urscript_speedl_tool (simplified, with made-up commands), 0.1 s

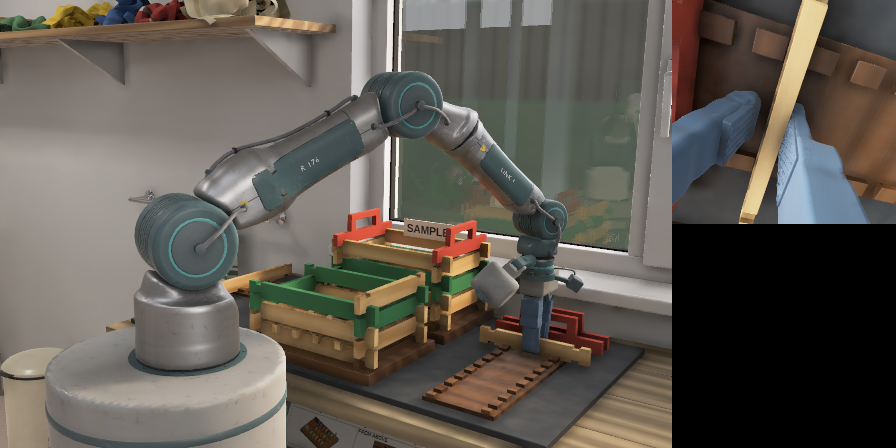R 380 488 1350, 0 100 0, -61 -1 -79, 20. Base. Camera 526, 0 18 98, 100 -1 0

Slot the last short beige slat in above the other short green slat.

speedl(in_tool([0.000, 0.000, 0.000, 0.00, 0.00, 0.00]), a=5)
rq_move(255)
set_base([0.000, 0.000, 0.00])
